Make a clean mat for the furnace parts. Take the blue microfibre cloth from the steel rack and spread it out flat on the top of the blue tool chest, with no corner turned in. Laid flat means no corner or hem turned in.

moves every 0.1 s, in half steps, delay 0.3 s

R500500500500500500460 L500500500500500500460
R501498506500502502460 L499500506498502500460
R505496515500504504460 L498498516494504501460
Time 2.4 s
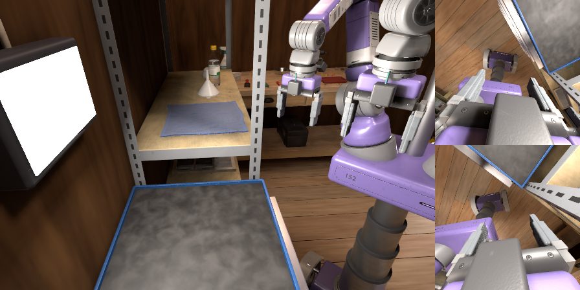C530 R559581426500600500426500567094e610497474 L578565363500600500426500567094e652497365

R509492531497508508460 L496496536488510503500
R513488552497512514465 L492494557481516504460
R513484570494516518500 L490494577477520506468
R510484579494518518500 L485494589475524508500
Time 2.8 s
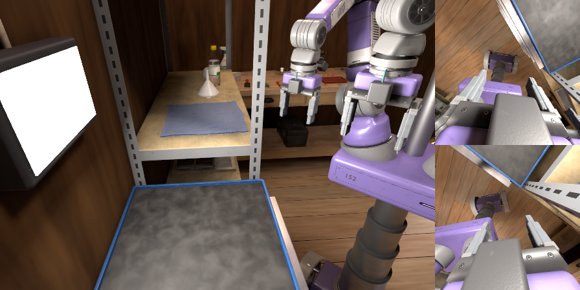C530 R559580428498600500428499569070e613498476 L578565365499600497428502569081e652497366

R503488585494520518500 L480496594477528510500
R493492588492522517500 L478498598481530512500
R485496589492524515500 L476498602487530513500
R479500590493524513500 L473500604491530513500
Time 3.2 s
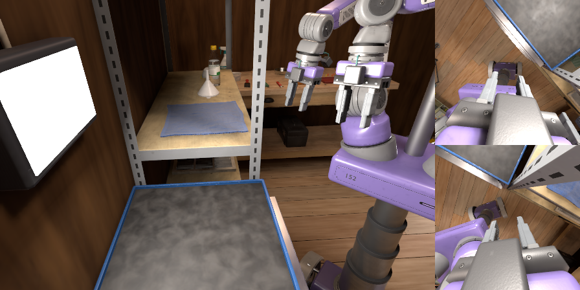C530 R562577444484599496438493578042e631504484 L575564383493598480440512579042e651495374

R471504591491524513500 L469502603495532514500
R462508593491524513500 L469504605499534514500
R458510592491524511500 L467508605501532512500
R457510590491526511500 L465512605503530512500
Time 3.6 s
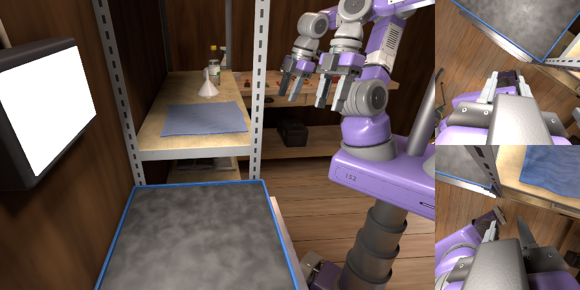C530 R558577464472596493453493588042e646512486 L569564405478594474459515590042e648496385

R455512590493526511500e480502518 L463518605505530513500
R453512590495526510500e472500519 L463522605507528511500
R451514587497526510500 L461526603509526509500
R449514585497526510500 L460530600511526509500
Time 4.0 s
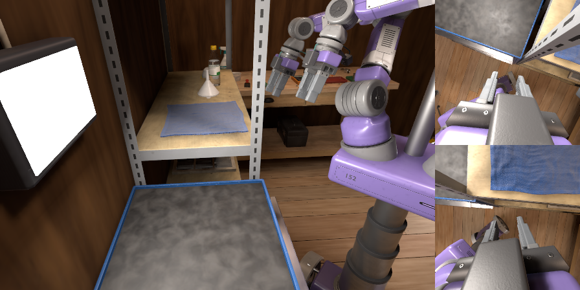C530 R549579484462592491471497596042e646514489 L562566429463591482480512597042e643498394

R447514585497526508500 L458536598511524509500
R445516583499526506500 L458540594511522509500
R443522583499526506500 L451544587511518509500
R443524583499526506500e437504524 L440548576511516511500
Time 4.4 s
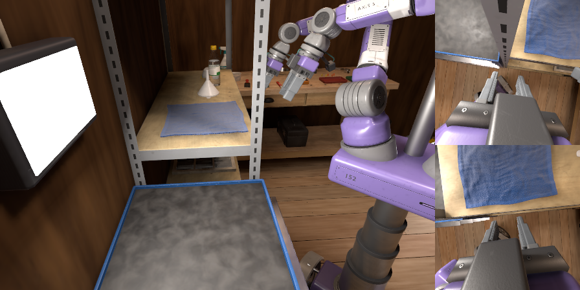C530 R539582504455589496491500600042e639514493 L553572452455589496500504600042e635505403

R444528577501526506500e435506522 L430554559507512513500
R445532571502524504500 L422558538505504515500
R452532557502520504500 L424554514502498516500
R462526540504516502500 L434544497499496514500
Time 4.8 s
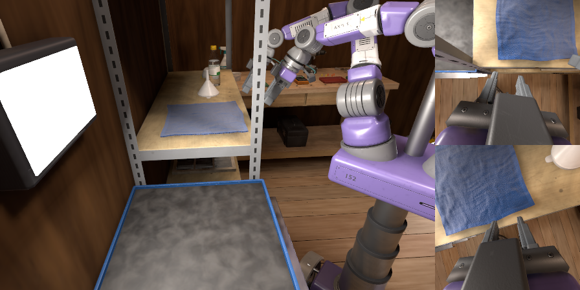C530 R527588522452587504510501599042e626514498 L541582470448585509513498599042e626515413

R475518524504512500500 L453530489497496512500
R485510513 L469520489497496508500
R493504505 L485510492500496504500
R498502502500502500500 L494504497
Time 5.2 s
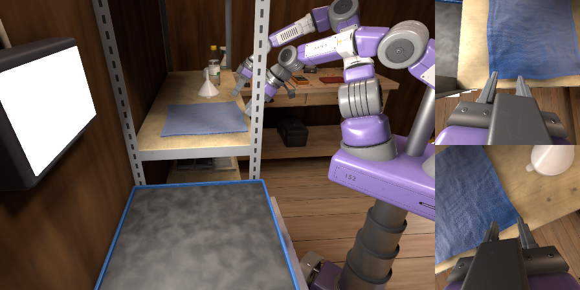C530 R518595533451586512524500597042e613516502 L526593473440580508513499599042e618529420

hold
hold
R498502500
R494508499 L496506498
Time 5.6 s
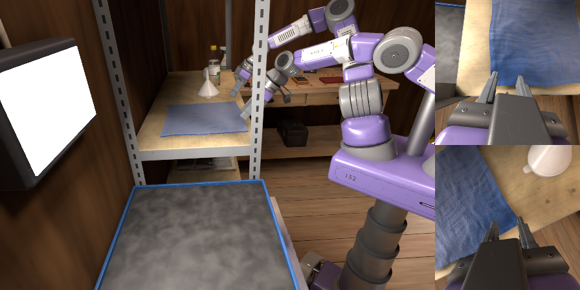C530 R517596535451586513526500597042e610516502 L523595472438578507511500599042e616533422

R490516499 L492516495
R484526498 L487528491
R480532498 L485534490
R486532501 L487532493
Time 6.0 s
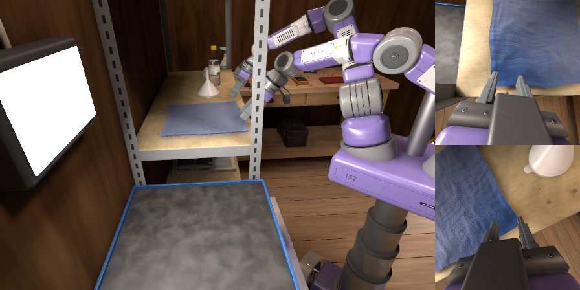C530 R516597534451586513526500597042e609517502 L523596472438578507511500599042e616533422

R492530501 L492530495
R496524500 L498524498
R496518498 L500520498
R498512500 L500514500
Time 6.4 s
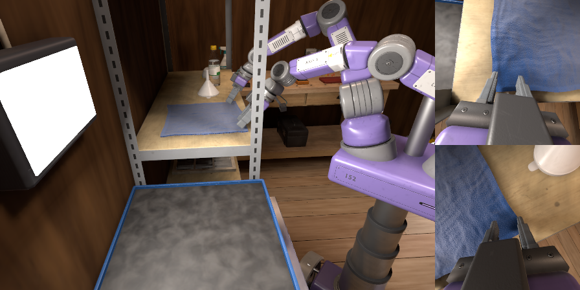C530 R513604534451586513526500597042e605519504 L520603470438578507510500599042e614537422

R500512500500500500500 L500512500
hold
hold
R500510496498500498490 L500510504498500498490
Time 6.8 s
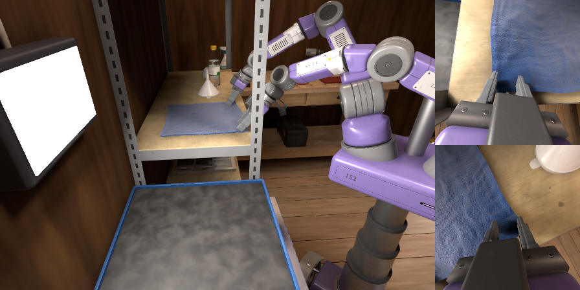C530 R512606534451586514526500597042e603520505 L520606470437578507511500599042e613538422

R501508494498500498490 L499508506498500498490
R501508490498500498490 L499506510500500498490
R501508488 L499508510
R503508492500500500490 L497508510500500498490
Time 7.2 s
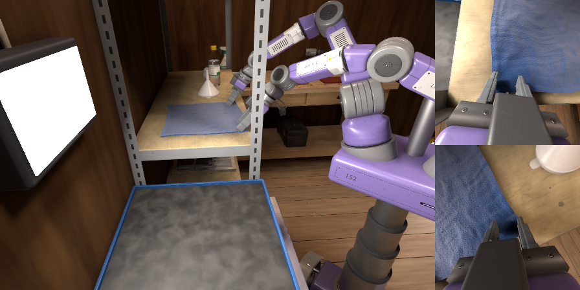C530 R512606534451586514526500597042e603520504 L520606470437578507511500599042e613538423

R503508492500500500490 L499508510500500498490
R501508492498500498490 L499508508500500500490
R501508492 L499508508500500500490
R502508496498500498490
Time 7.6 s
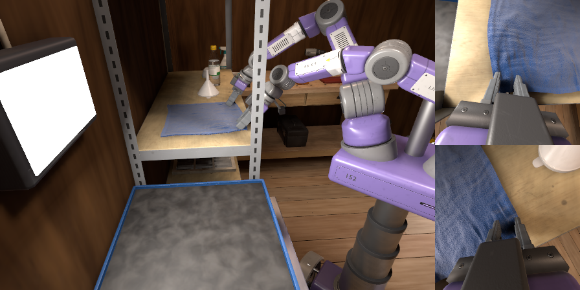C530 R512606532450586514526500597032e603519503 L519606472438578507511500599032e613540423

R502508496498500498490 L499508506498500498490
R500508496500500498493 L499508506498500498490
R500508498500500498494 L499506506500500498490
R502506498
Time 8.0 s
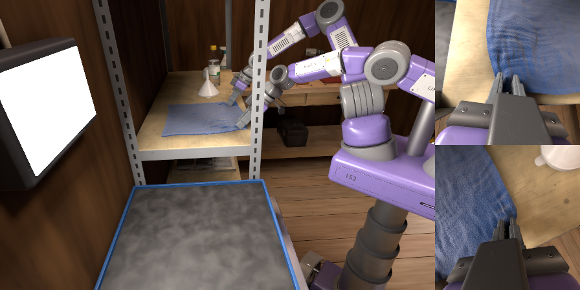C530 R512606531451586513526500597012e603518503 L519606473437577507510500599022e613541424

R502502498498500500500 L500500502500500498492
R504490500 L504488500500500498494
R508474501 L508474501
R510462501 L510462501
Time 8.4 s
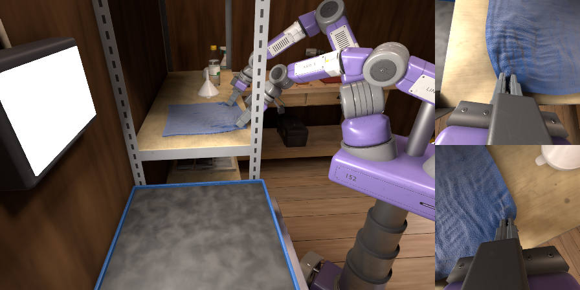C530 R513606530451586514526499597005e602517502 L519606474437578507510500599006e613542425

R510458499 L510458499
R508468501 L508468499
R504482500 L504482500
R500494500
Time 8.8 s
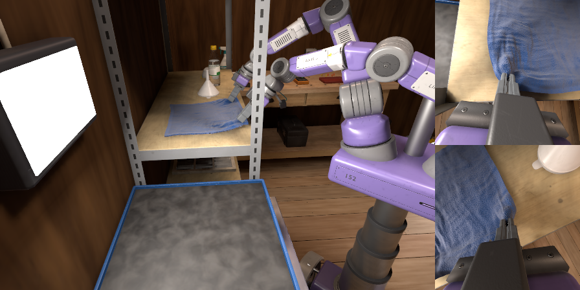C530 R514600530451586513526500597005e606516501 L521600474438578507510500599005e614538424

L500498500
hold
hold
L500500500
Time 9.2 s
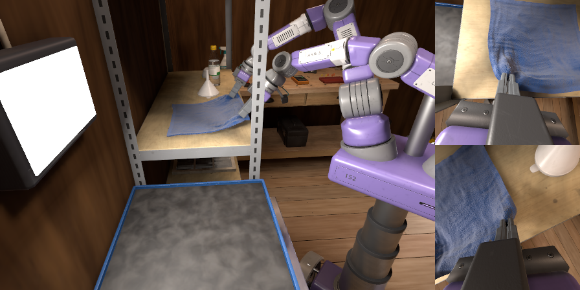C530 R515596530451586513526500597005e608514500 L522596474438578507511500599005e615536423

R502496500500498500500 L506496501
R502486498500496500500 L520488500500500496500
R505472494500492502500 L542472500503500488500
R509456487500488504500 L568456501506500481500
R517440474499482506500 L593440497506500477500
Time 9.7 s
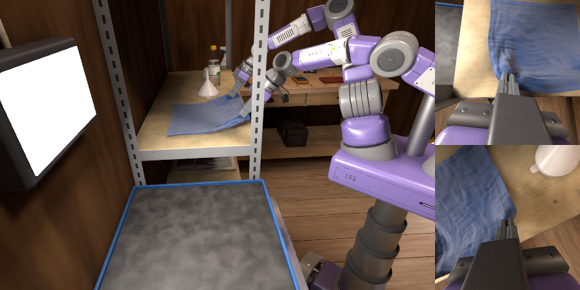C530 R515596530451586513525500597005e608514500 L523595474438578507510500599005e615535423

R524426458497478506500 L609428493505498472500
R532418443497474508500e572510499 L614420481505496470500
R540416428495472508500e577514498 L614418469505494470500
R549418415495470506500e577514494 L607418453503492472500
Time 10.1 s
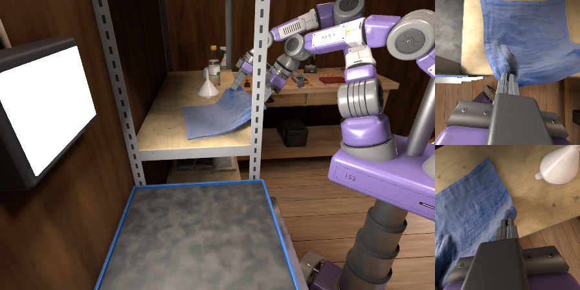C530 R518585526447584506514501599005e616514500 L539584474451586510510494599005e621523418

R554420403495468506500 L599420434500490476500
R559428395493468505500 L585426414498486480500e553450429
R562436390493468505500 L569436394496484481500
R560446387496470504500 L549446378495484485500
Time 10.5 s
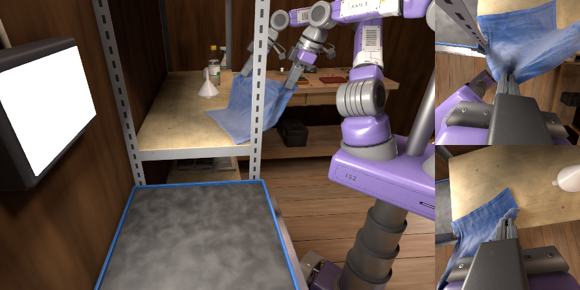C530 R527566509443582493493504600005e632516498 L563566465468594511503490599005e632508406

R558458387496470502500 L531456369495482489500
R558468389494470501500 L518468361495482491500
R557474393494472499500 L504476360493482493500
R551480391496474500500 L492480358492482495500
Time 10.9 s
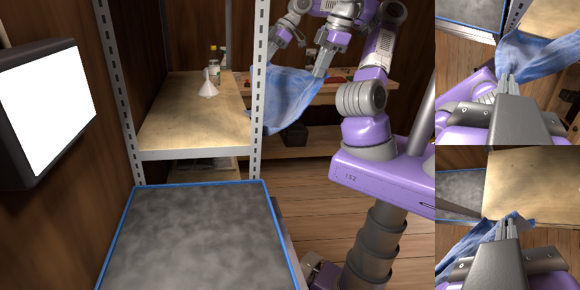C530 R541553485443579477470506595005e646520495 L577553441478597506490492599005e644497390

R546486386496474500500e507514507 L484486358492482497500
R536490381496474500500 L480490357492482497500
R521492373496474502500 L476490359492480499500
R501494367496472502500 L474492359492480501500
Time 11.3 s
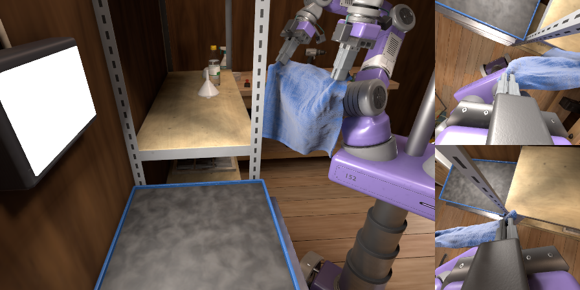C530 R553547461449578464452508587005e653524494 L577547410482598499476497597005e654494377

R482496363496472504500 L472496360494482503500
R464498364494474503500 L471500366493482505500
R447502366494476503500 L473502375493482505500
R435504371494476503500 L474504385493484505500
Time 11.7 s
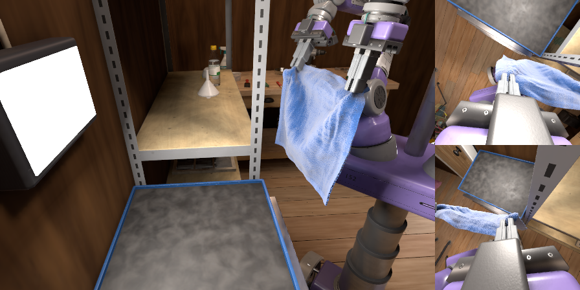C530 R556545433456577453435509576005e648521495 L572546379482598492463501593005e656495369

R424504378493478505500 L471506394493486505500
R418506381493482505500 L469508406493488507500
R413508385493484507500 L471508413493488507500
R411510386493486509500 L470510421493488507500
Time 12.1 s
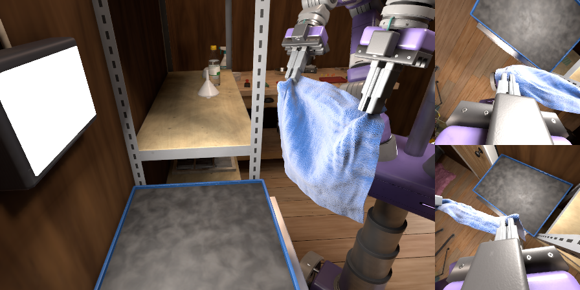C530 R545546404464574443423510562005e625507489 L567546352480597486451502587005e654497363

R409512388493490511500 L467512426495490510500
R407512390493492513500 L464512434495490510500
R405512390491494513500 L462514442495492510500
R402514392490498515500 L459514450495492510500
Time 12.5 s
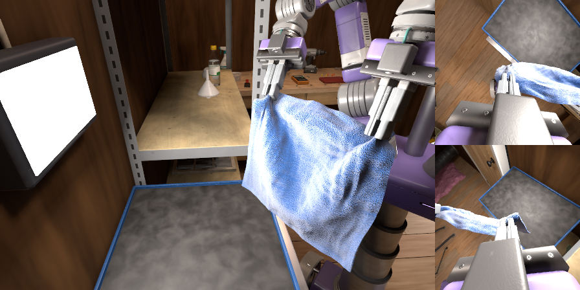C530 R526548378468570436415509552005e599498473 L560548334476595480444503583005e648500358

R402516394490500517500 L456516457495492510500
R402518394490500517500 L452518463495494512500
R402518392490502519500 L447518468495496512500
R402520392488504519500 L444520474497496510500
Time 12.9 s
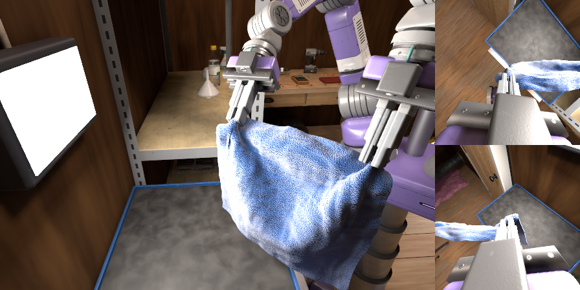C530 R506551354464562430412504548005e581497449 L552551321471593476438501579005e642505354

R407524390488506519500 L440524478497494510500
R410530392490506519500 L436532481497494510500
R414538395492506519500 L433538485499496510500
R427548406496506520500 L439548488501494506500
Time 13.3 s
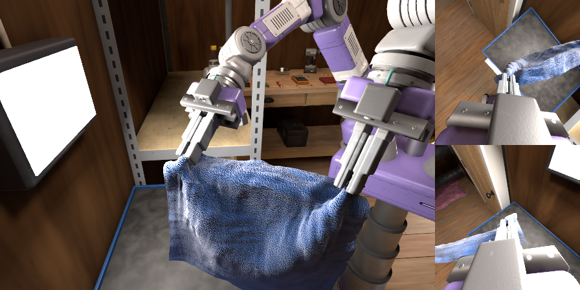C530 R486555330457552426413497549005e565507427 L540556313465589472435498576005e633511352

R445560428502506516500 L448560493504494500500
R465572464509504509500 L465574508509496495500
R481588506518504502500 L485590531513496489500
R489600547524504496500 L494600560516498485500
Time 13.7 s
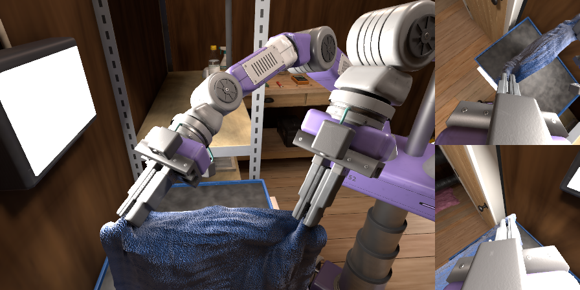C530 R470564308449544426415489552005e555528405 L527565309462587470432495573005e621522351

R492606578529504491500 L495608586520500484500
R490608599532504485500 L493608606520500482500
R489604609534504481500 L492604614520502482500
R488598615534502481500 L492598620520504482500
